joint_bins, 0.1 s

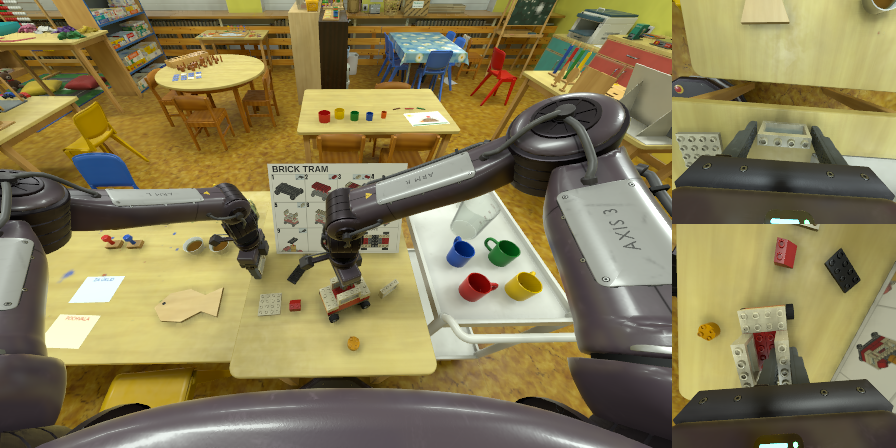R joints 104 10 -123 103 -58 6 -111, 411 -20 89, 1 0 -100, 93 37 1, 15. L joints 93 37 -126 86 -56 4 49, 504 241 19, 0 0 -100, 100 -1 0, 76. Torso joints 701. Base. Head -1 50. Camera 133 0 668, 64 -1 -77, -1 -100 0

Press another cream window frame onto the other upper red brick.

128 129 128 128 128 128 128 57 128 128 128 128 128 128 128 83 128 128 128 128 128 128
